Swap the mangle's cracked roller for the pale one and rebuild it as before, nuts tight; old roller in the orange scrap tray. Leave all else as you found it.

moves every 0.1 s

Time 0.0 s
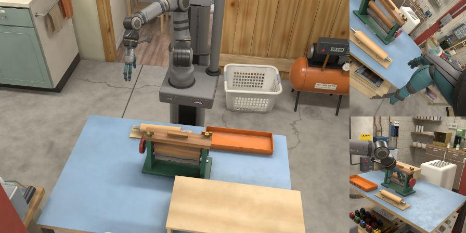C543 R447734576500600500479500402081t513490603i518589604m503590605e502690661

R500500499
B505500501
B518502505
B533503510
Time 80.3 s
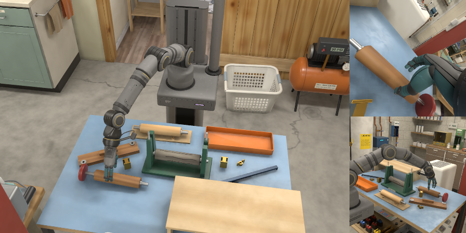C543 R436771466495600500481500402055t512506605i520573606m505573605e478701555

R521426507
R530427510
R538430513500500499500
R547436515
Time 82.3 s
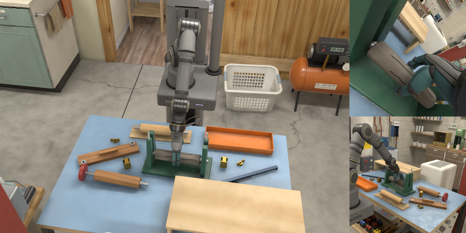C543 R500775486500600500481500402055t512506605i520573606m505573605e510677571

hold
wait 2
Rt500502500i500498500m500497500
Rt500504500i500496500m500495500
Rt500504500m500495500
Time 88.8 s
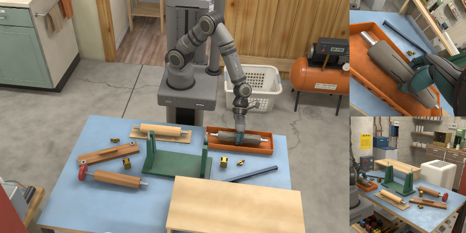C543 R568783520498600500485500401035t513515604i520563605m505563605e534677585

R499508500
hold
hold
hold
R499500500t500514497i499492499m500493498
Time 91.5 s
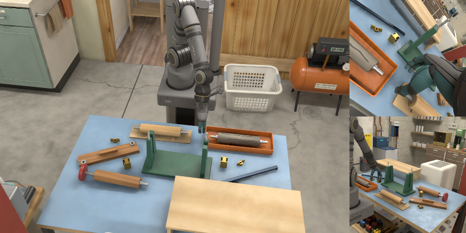C543 R524766524503599517485517403051t512508605i520570605m505571605e505665600

R421501506509500499500
R422503507509500499500
R423506507509500499500
R427508506508499499500
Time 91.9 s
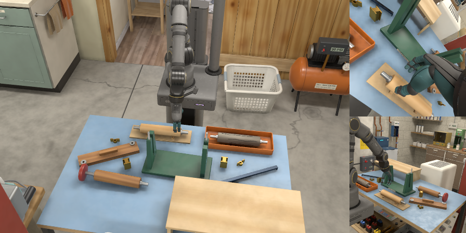C543 R497767527505596527485527405051t512508605i520570605m505571605e502665600

R440511504506499499500
R455512503505499499500
R474510502
hold
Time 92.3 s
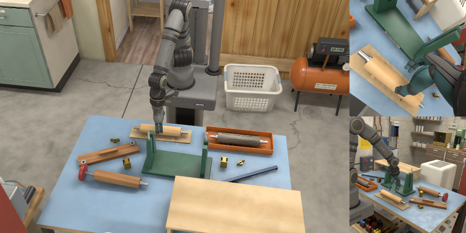C543 R481770528506594533486533407051t512508605i520570605m505571605e502667593

R496502500
hold
hold
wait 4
R500501499
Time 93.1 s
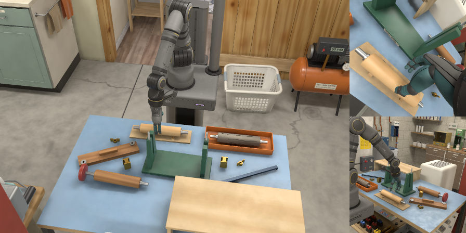C543 R480771528506594533486534407051t512508605i520570605m505571605e502667592

hold
hold
hold
R500512505t500498500i500502500m500502500
R500524509
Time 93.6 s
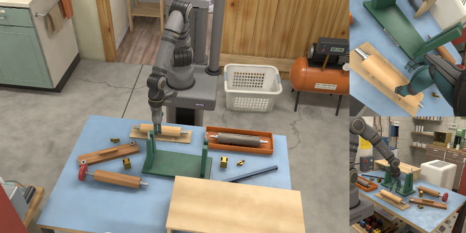C543 R480772529505594533486534407051t512507605i520571605m505571605e502667591

R501532512
R501531511
R501522509
hold
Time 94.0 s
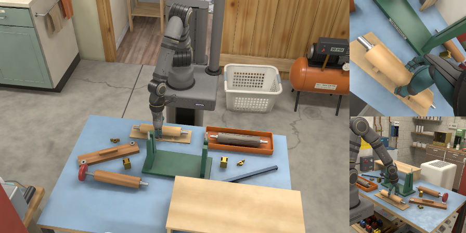C543 R480781532506594534486534407054t512506605i520572605m505572605e502669586

hold
hold
hold
Rt500505500i500495500m500495500
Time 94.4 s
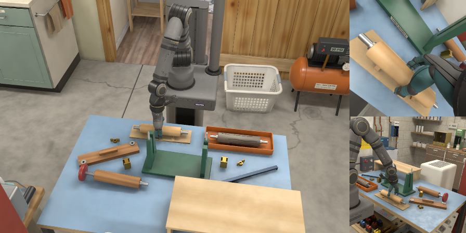C543 R480783533505594533486534407054t512506605i520572605m505572605e502669585

hold
Rm500495500
Rt500504500i500495500m500495500
Rt500504500i500495500m500495500
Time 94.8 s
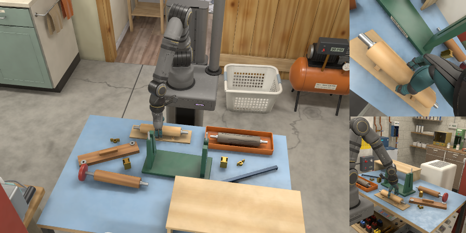C543 R480783533506594534486534407042t512512605i520566605m505566606e502669585

Rt500504500i500495500m500495500
Rt500504500i500501500m500500499
Rt501506499i500497499m500497499
Rt501513498i499493499m500493498
Rt502518496i499489498m500489497
hold
Rt501519496i499489498m500489497
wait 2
R499491499
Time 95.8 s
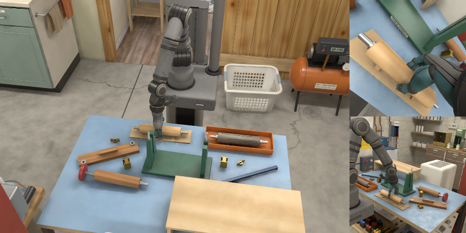C543 R480783533506594534486534407037t513515604i520564605m506564605e502669585

R500480499
R502464493499500500500
R505450486497500501500
R509442475495500501500
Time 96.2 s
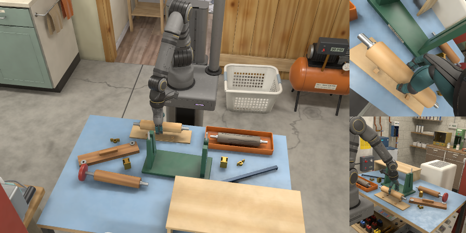C543 R481773531505595532486533407037t512515604i520564605m506564605e502667593

R513439466493501501500
R516440458491501501500
R518442453490501501500
R520445450489501501500
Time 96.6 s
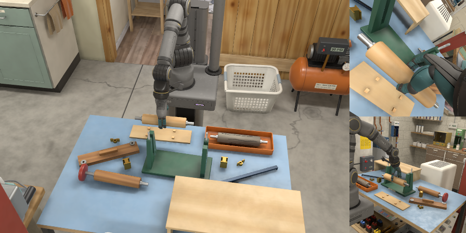C543 R486754518504597523485524404037t512514604i520564605m506564605e501665600

R521448448489502502500
R523452446488502502500
R524456445488502502500
R522465448488501501500
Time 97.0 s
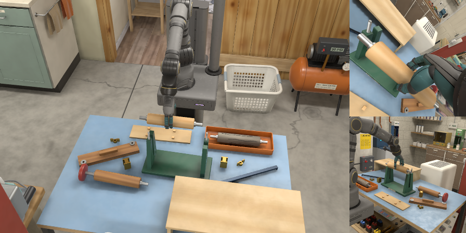C543 R493737499502599510482511402037t512514604i520564605m506564605e504666595

R519476454490501501500
R513493467492501500500e513506480
R507505480
R503508492497500500500
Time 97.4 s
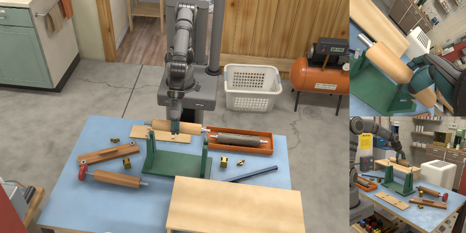C543 R499733486502600501481501402037t512514604i520564605m506564605e508668588

R500504497
hold
hold
hold
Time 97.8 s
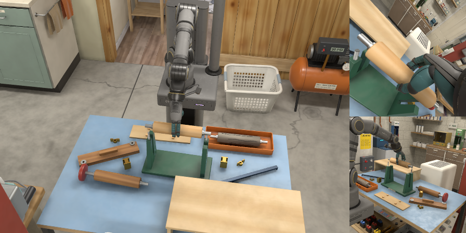C543 R499735485501600500481500402037t512514604i520564605m506564605e508668588

R499499501
hold
R499500501500501500500
R499504501500501499500
R499520500
R499535500
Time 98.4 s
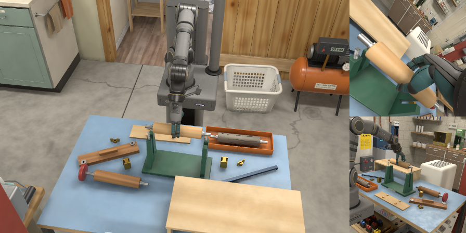C543 R499736486502600500481500402037t512514604i520564605m506564605e509668587

R499538500
R499531500
R498523501
R499521501
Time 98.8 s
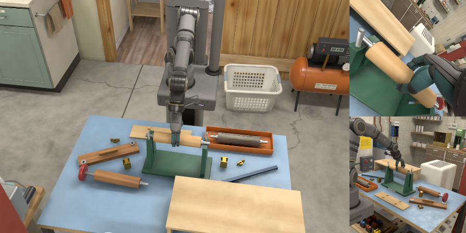C543 R499749486502600500481500402037t512514604i520564605m506564605e510670583

R499527501
R499535500
R499545500
R499550500
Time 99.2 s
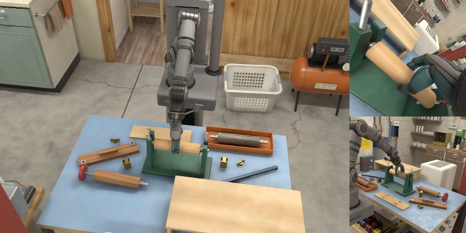C543 R499761486502600500481500402037t513514604i520564605m506564605e510672578

R499543501
R499532501
R500518501
R500510500
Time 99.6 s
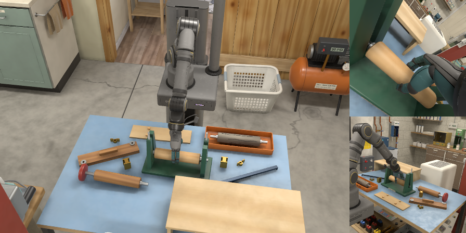C543 R499774486502600500481500402037t513514604i520564605m506564605e509676571

Rt502519496m499490498
R499500500
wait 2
R499501500t502515497i500493499m500493498
Rt500505500i500497500m500497500
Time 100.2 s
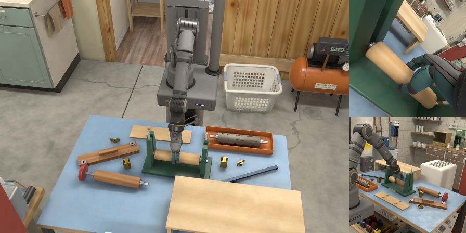C543 R499775486502600500481500402038t513514604i520564605m505564605e509677571

Rt500499500i500501500m500501500
Rt500499500i500501500
Rt500499500i500502500m500502500
Rt500498500i500502500m500502500
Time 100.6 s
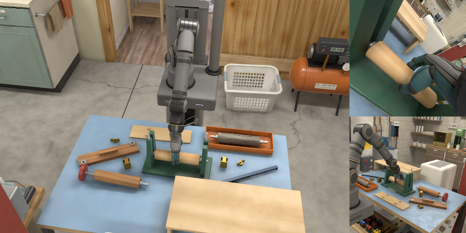C543 R499775486502600500481500402042t513512605i520566605m505566606e509677571

Rt500494500i500506500m500506500
Rt500494500i500506500m500507500
hold
hold
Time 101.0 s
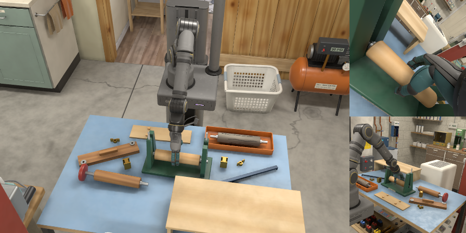C543 R499775486502600500481500402053t513506605i520572605m505573606e509677571

R500497500
R500486500
R499471500
R496451499i500501500
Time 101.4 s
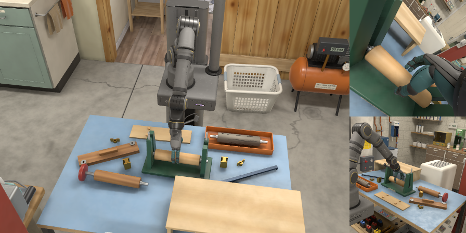C543 R499769486502600500481500402054t513506605i520572605m505573606e510675573

R492435498
R484427496
R475426493501500501500
R461433489
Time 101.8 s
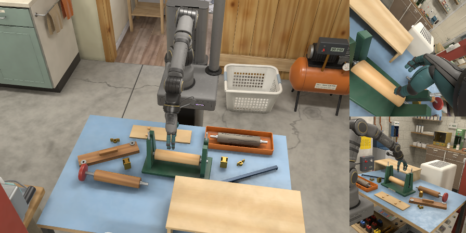C543 R494746484502600500481500402055t513506605i520573605m505573606e508670582

R449442484501500502500
R437457481500500502500
R430472478500500503500
R426491477500500503500
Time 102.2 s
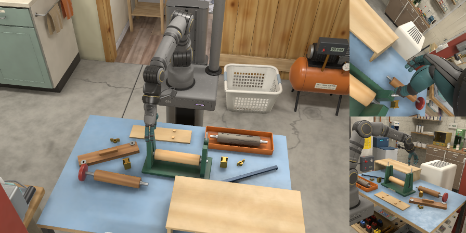C543 R473731477499600500481500402055t513506605i520573605m505573606e503672578

R424506477500500503500
R426522478500500503500
R431535479
R439549482500500502500
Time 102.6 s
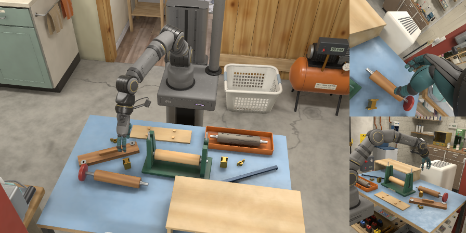C543 R451737471496600501481501402055t513506605i520573605m505573606e493682565

R448559484
R461568488499500502500
R473571492
R485565496
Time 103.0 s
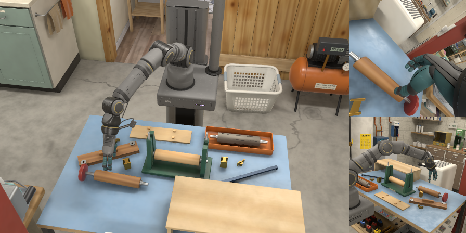C543 R435761466495600502481501402055t513506605i520573605m505573606e482695556

R494553498
R499533499
hold
hold
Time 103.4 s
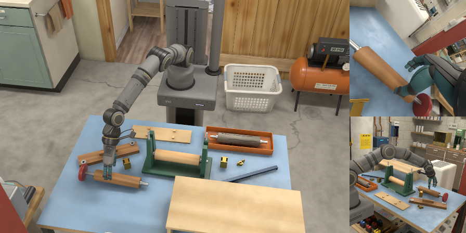C543 R435772466494600501481500402055t513506605i520573605m505573606e480701554

hold
hold
hold
R501512500e502505496
R501525501
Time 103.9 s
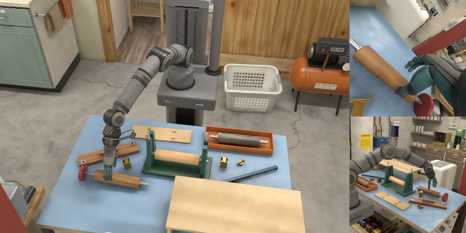C543 R435774466494600501481500402055t513506605i520573605m505573606e480701554

R501534501501500501500
R499533501
R499522500
R499511500
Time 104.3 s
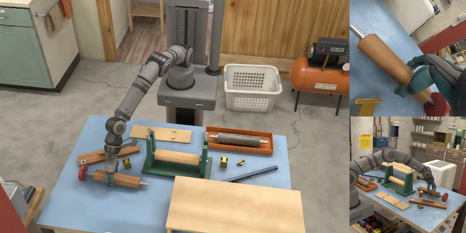C543 R435784466494600502481500402055t513506605i520573605m505573606e479705552

hold
hold
hold
Rt500505500i500495500m500495500
hold
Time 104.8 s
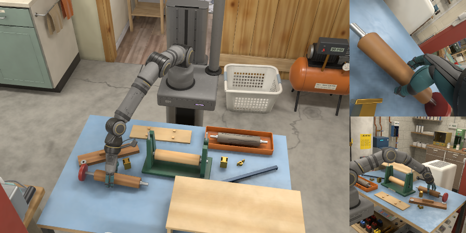C543 R435784466494600502481500402053t513506605i520572605m505572606e479706552

Ri500495500m500495500
Rt500504500i500495500m500495500
Rt500504500i500495500m500495500
Rt500504500i500495500m500494500
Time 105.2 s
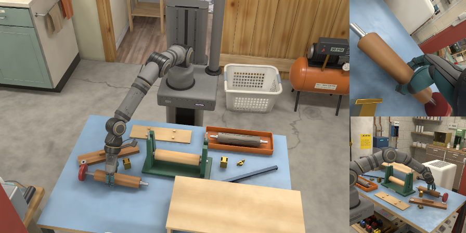C543 R435784466494600502481500402040t513512605i520565605m505565606e479706552

Rt500504500i500495500m500494500
Rt500500499i499499500m500499499
R500500501t500508498i499496499m500496498
Rt501517497i499492499m500492497
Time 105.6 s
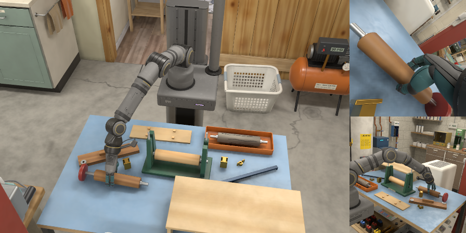C543 R435784466494600502481500402037t513514604i520563605m505564605e479706552

Rt502522496i499489498m500489497
hold
Rt501521495i499488497m499487496
hold
hold
Ri499488498m500488497
hold
R500498501
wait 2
R500489501
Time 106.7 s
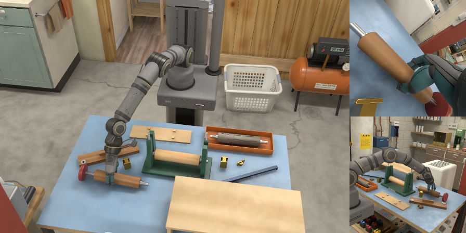C543 R435784466494600502481500402035t513516604i520563605m506563605e479706552

R500477501
R502458501
R506443502
R513430505
